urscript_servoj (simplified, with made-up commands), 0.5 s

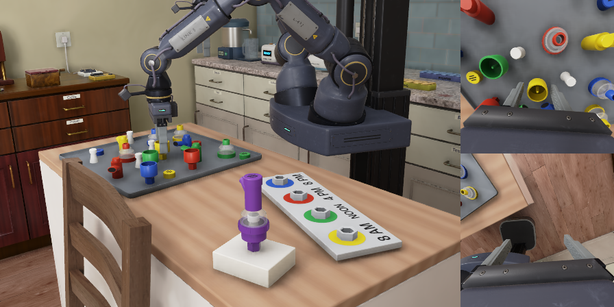R joints 11 -1 9 109 -21 73 4, 351 -295 236, 0 0 -100, 0 -100 0, 110. L joints -10 52 -3 78 -21 54 21, 563 139 43, 0 0 -100, 0 -100 0, 55. Torso joints 534. Base. Camera 707 1430 421, -24 -92 -30, -97 26 -3
right: servoj([0.1973, -0.0257, 0.1579, 1.9054, -0.3633, 1.2656, 0.0731])
right: rq_move(0)
left: servoj([-0.1711, 0.9050, -0.0572, 1.3632, -0.3701, 0.9487, 0.3618])
left: rq_move(126)
set_torso([0.534])
set_base([0.000, 0.000, 0.0000])

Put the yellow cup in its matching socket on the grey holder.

left: servoj([-0.1710, 0.9092, -0.0580, 1.3579, -0.3705, 0.9527, 0.3611])
left: rq_move(171)
set_base([0.000, 0.000, -0.0002])
